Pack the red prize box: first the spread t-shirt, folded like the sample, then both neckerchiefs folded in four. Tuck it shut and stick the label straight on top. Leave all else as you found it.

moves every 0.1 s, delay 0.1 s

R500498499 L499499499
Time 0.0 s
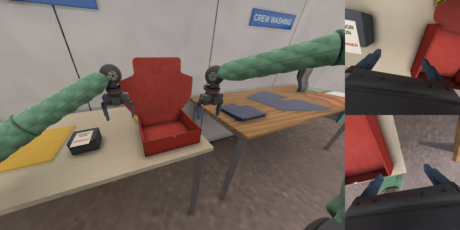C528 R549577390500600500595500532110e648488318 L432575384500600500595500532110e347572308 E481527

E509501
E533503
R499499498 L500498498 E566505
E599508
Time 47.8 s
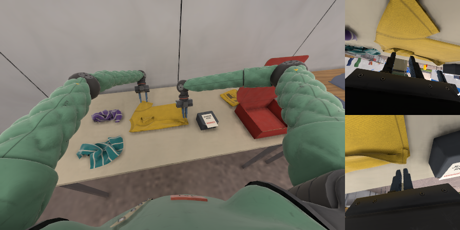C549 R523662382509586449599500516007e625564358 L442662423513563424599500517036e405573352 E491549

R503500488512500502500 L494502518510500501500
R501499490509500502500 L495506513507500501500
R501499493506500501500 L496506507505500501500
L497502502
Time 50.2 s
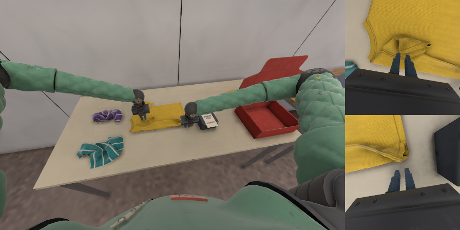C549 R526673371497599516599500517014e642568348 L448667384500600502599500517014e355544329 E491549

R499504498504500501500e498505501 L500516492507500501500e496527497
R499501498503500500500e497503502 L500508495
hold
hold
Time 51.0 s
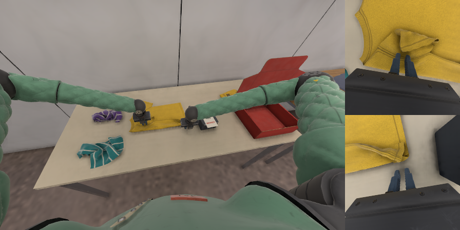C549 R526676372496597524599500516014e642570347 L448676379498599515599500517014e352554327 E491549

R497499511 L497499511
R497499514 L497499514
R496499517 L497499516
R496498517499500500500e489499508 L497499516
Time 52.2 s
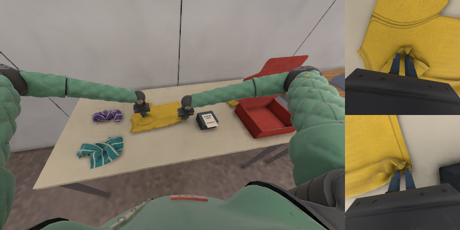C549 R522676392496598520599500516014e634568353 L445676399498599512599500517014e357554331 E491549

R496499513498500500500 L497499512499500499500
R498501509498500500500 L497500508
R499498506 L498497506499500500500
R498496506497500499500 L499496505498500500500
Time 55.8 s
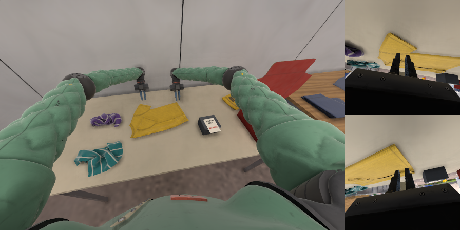C549 R512665432511573433599500516014e577577373 L440665433510579440599500517014e400574351 E491549

B514500500
B511500500
B507500500
B504500500
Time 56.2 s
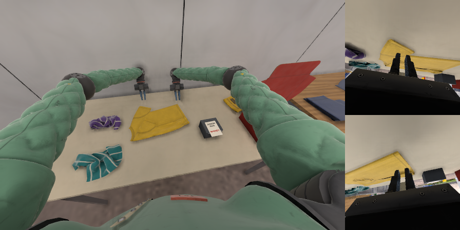C549 R512665431511573433599500516014e578577372 L440665432511579440599500517014e400574349 E491549

hold
hold
L500499498
hold
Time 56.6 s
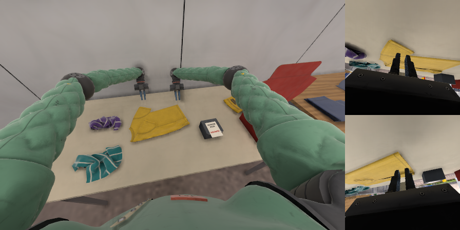C549 R512665431511573433599500516014e578577372 L440665432511579440599500517014e400574350 E491549

hold
hold
hold
hold
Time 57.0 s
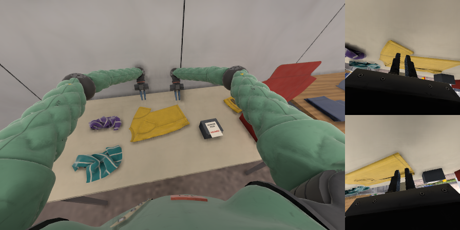C549 R512665432511573433599500516014e577577372 L440665433510579440599500517014e400574350 E491549

R498500497499499500518 L499500495499500500518
R496502496499497500500 L498503492497500500500
R494506495498494499500 L496506489496500499500
R493508495497493498500 L494508486494500499500
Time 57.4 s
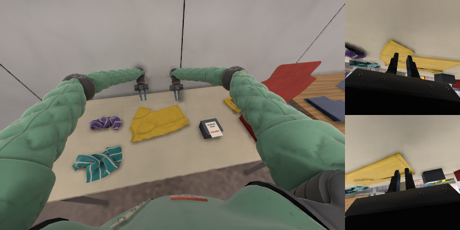C549 R511666431512573432598501518015e576578372 L440666432510578438599500517031e400575350 E491549

R491509494496492499500 L493509484493500499500
R492508494496492499500 L495509484493501499500
R493509494497493499500 L494509485494501499500
R493510495498494499500 L496510485494500499500
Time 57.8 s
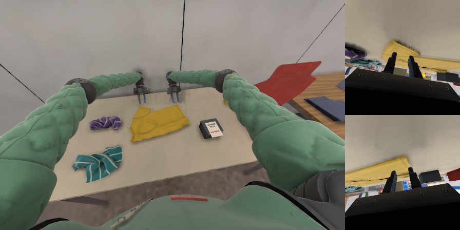C549 R508670430520569430596500528032e567582372 L438669427512573432599500517032e400580349 E491549

R495511495498495499500 L496511487495500499500
R498512496499496499500 L498512489
R500510497 L499510493499500500500
R500506497 L499506496
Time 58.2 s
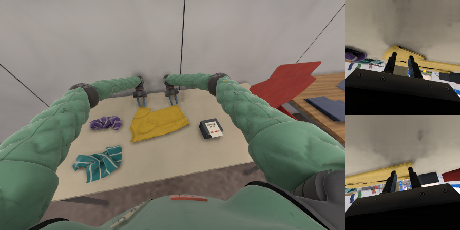C549 R506676428527566430593500536032e560586371 L436676421512567426599499516032e401585348 E491549

R501502498500500500500 L501502497
L500500497
hold
hold
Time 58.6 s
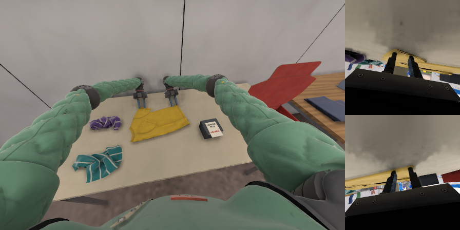C549 R505677428528566430593500537032e558587371 L436677421513566426599499516031e401587348 E491549

hold
hold
R499499497500500500494 L500500498500500501494
R498499497 L501500498
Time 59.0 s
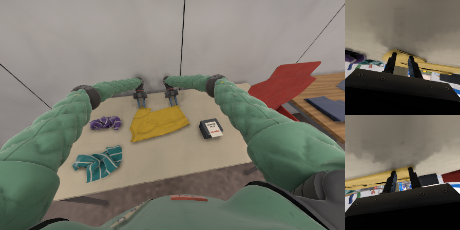C549 R505677428528566430593500537032e558587371 L436677421513566426599499516031e402587348 E491549

R498500497500500500494
R497500497 L501500497500500500494
R497499496501500500494 L502500498
R497499496 L502500498501500500494
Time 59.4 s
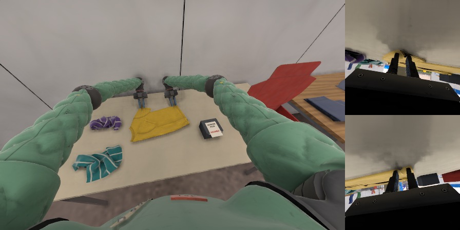C549 R504677428528566430593500537016e557588371 L436677421513566426599500517020e403587348 E491549

R497500497500500500494
R497499497 L501500497500500501495
R498499497500500500497
R500500497 L501500497500501500497
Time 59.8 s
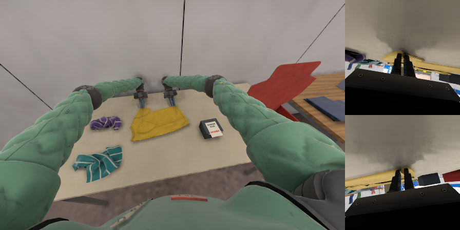C549 R503677428528566430593500537010e556588371 L437677422513566426599500517008e403587348 E491549

R501499497500500501497
hold
hold
L500500497501500500497
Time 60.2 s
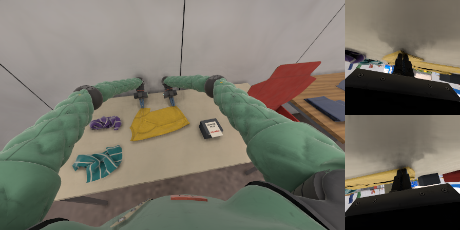C549 R503677427527566430593500537002e557588371 L437677422512566426599500516003e404587348 E491549

hold
R500499498501500500504
L501500497500500501504
hold
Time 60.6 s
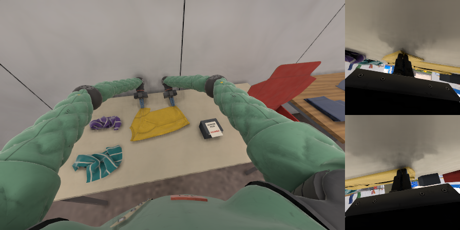C549 R503677427528566430593500537002e557588371 L437677422512566426599499516003e403587348 E491549

hold
R501499498502500501500e484504499 L500498498502499500500
R501498498504500501500 L500495498505499501500e506499502
R500496498506500502500 L501491497507499501500e496491500
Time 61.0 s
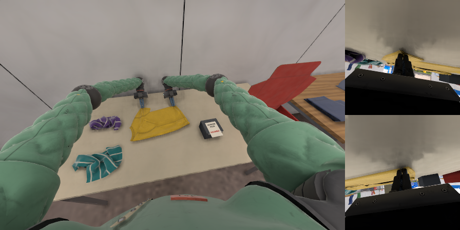C549 R503677427527567431593500537003e558587371 L437677422512567427599500517003e402587348 E491549

R501494498509501504500 L501486497509498502500
R501492497511501505500 L502484495511497502500
R502492497511500505500 L502481494513497502500
R502492497512500505500 L503481492513497502500
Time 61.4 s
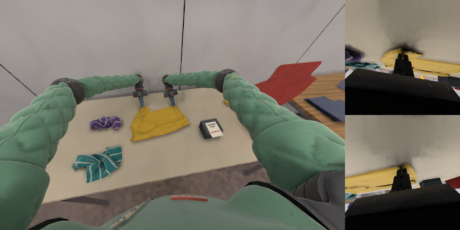C549 R503676426523578441593500537003e569581372 L438672420512578438598500519003e389577346 E491549

R502492495512500505500 L504482490512497503500
R502493495512500505500 L505483488512497503500e481482492
R502493495512500505500 L506484487513497502500e483482494
R503493494512501505500e518492498 L506484486512497503500
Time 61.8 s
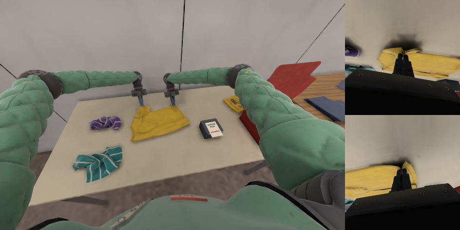C549 R504673425518589457593500537003e582575372 L439665416511589455597500524003e375565341 E491549

R503493493512501505500 L507485485512497503500
R503493493512500505500 L507486483513497503500
R503495492512500505500 L508488481512497503500
R504494492511500505500 L508488481512497504500
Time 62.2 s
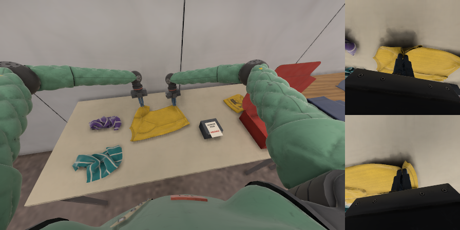C549 R505671422511596474593499537003e595569370 L442659409508596474596500528003e364555335 E491549

R504495492511500505500 L508489481512498504500
R504496491512500505500 L509491479512498504500
R504496490512500505500e516497495 L510492479512497504500e496488497
R504496491512500505500 L510493478512497504500e500488499
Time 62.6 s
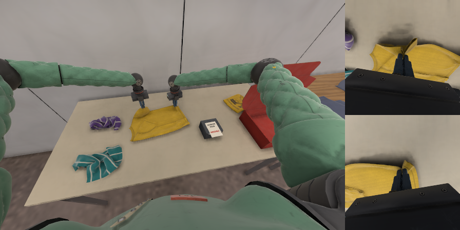C549 R506669419504600492593500536003e606566367 L446656401502600492595500532003e358547331 E491549

R503496491512500505500 L509495478511497504500e501491500
R504498491512500505500 L509497478512497504500e502493501
R504498491512500505500 L509498478512497505500
R503499490512500505500 L509501477512497505500
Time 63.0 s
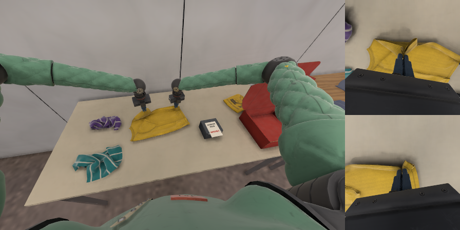C549 R508669416496599510593500536003e615563364 L450654392496599510593500536003e356541329 E491549

R503499491512500505500 L509501479512498505500
R503499491512500505500 L509502480512498505500
R503500491512500505500 L509504480512497505500e513506510
R503501492512500504500 L508506481511497505500e516507512
